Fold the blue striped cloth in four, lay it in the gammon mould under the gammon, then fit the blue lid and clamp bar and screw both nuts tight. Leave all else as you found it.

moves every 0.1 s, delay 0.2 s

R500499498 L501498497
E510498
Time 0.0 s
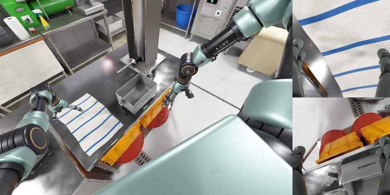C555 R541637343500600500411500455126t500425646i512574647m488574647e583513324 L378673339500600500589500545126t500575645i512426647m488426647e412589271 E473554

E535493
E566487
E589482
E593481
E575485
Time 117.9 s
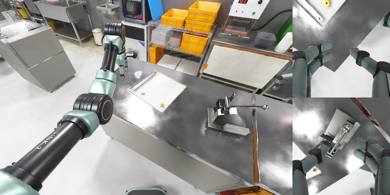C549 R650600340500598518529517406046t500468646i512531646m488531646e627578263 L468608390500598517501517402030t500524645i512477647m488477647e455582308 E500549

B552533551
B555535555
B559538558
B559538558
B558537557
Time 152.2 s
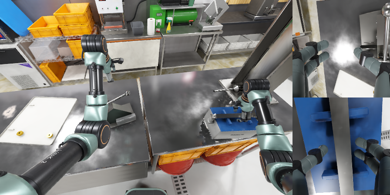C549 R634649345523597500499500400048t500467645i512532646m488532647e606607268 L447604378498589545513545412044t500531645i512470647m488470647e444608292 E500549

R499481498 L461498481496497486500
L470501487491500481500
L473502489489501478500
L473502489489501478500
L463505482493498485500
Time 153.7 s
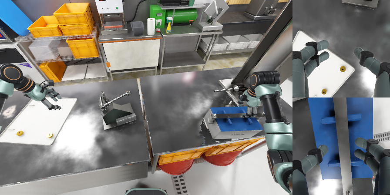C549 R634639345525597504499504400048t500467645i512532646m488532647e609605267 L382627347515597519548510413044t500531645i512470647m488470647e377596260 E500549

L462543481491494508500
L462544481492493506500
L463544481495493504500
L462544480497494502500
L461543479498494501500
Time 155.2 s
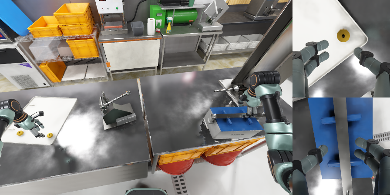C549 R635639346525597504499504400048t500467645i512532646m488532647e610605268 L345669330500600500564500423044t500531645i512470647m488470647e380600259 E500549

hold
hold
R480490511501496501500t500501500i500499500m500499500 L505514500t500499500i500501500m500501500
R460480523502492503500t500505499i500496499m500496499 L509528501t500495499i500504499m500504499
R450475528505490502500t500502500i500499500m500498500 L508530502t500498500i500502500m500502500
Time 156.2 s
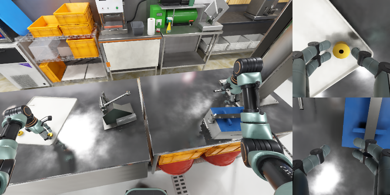C549 R606625363520595523520519404042t500470645i512530647m488529647e592609281 L348683330501600500564500423036t500527645i512474647m488474646e386605263 E500549

R453476528502489503500 Lt500496500i500505500m500504500
R451476529502489504500 Lt500495500i500505500m500505500
R452476527502489504500 Lt500495500i500505500m500505500
R453475527501489504500 Lt500495500i500505500m500505500
R458477525496491503500 Lt500500499i500505500m500501500
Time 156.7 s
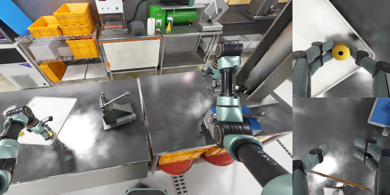C549 R580612379509595530538524411044t500469646i512530647m488530647e572602296 L348683331500600500564500423026t500522646i512480647m488479647e386605263 E500549

R465481522490492503500 Lt500496499i500503499m500504499
R469484518489493503500 Lt500491497i500505498m500506498
R483490509493496502500 Lt500487495i500507497m500508497
L501502498500499500500t500487496
Lm500508498
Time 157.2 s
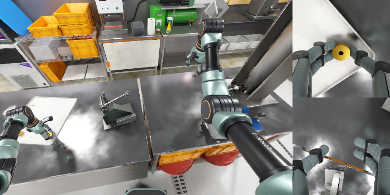C549 R562603389501598518548515414044t500469646i512530647m488530647e562585307 L348683330500600500564500423023t500521645i512482646m488480646e386605263 E500549

Lt500489497
L501501498
R500499500 L501499498
L501491498
L501479498
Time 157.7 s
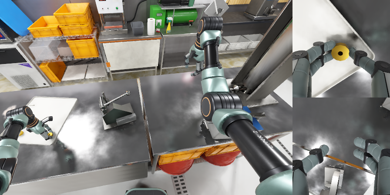C549 R562603389500599517549515414044t500469646i512530647m488530647e561582308 L348683330500600500564500423022t500520645i512482646m488480646e386605263 E500549

L503465499t500491497i500506498m500508498
L511461498t500493498i500505499m500507498
L530473499t500492497i500506498
L543488501t500491497i500507498m500508498
L531496501t500489496i500508497m500509497
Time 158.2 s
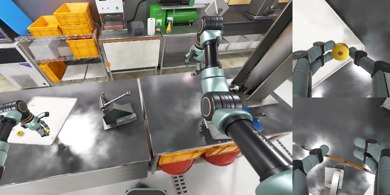C549 R562603389500599517549515414044t500469646i512530647m488530647e561582308 L354670330500600500564500423023t500520645i512482646m488480647e382603255 E500549

R501500499 L511498500
hold
hold
hold
hold
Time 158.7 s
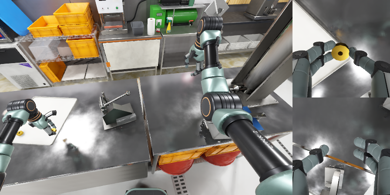C549 R562603389500599517549515414044t500469646i512530647m488530647e561582308 L361669331500600500564500423022t500520645i512482646m488480647e383605253 E500549

R503500498
L502498499
hold
hold
hold
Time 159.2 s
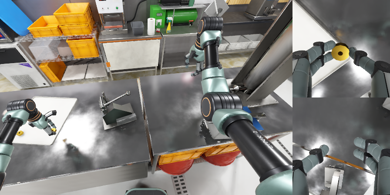C549 R562603389500599517549515414044t500469646i512530647m488530647e561582308 L361669331500600500564500423022t500520645i512482646m488480647e383605254 E500549

B500503503
R502499498 B499512511
B497525523
B495538534
B494548543
B492556552
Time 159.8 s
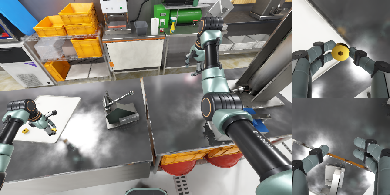C549 R562604389499599517549515414044t500469646i512530647m488530647e554582308 L360668331499600500564500423022t500520645i512482646m488480647e377605251 E500549

B491562558
B490565560
B490563558
B490561557
L503496498 B492557553
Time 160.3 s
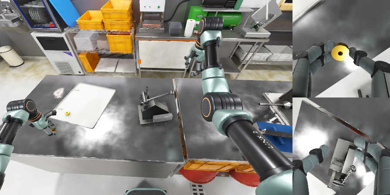C549 R563603388500599517549515414044t500469646i512530647m488530647e562582307 L362669330500600500564500423022t500520645i512482646m488480647e383605253 E500549

B493549545
B495539537
B496528527
B498516515
B501507507
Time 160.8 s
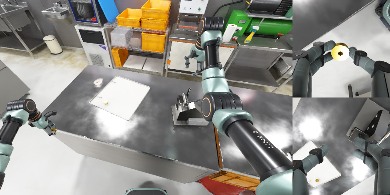C549 R564603389501599517549514414044t500469646i512530647m488530647e564582308 L363670331501600500564500423022t500520645i512482646m488480647e385605253 E500549

B505509510
B511519520
B516532532
B520543543
B524552551
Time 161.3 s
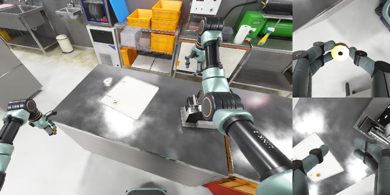C549 R562604389499599517549515414044t500469646i512530647m488530647e554582311 L360667331499600500564501423022t500520645i512482646m488480647e376606254 E500549

B526557557
R501498497 B527560560
B526558559
B525556557
B523550551
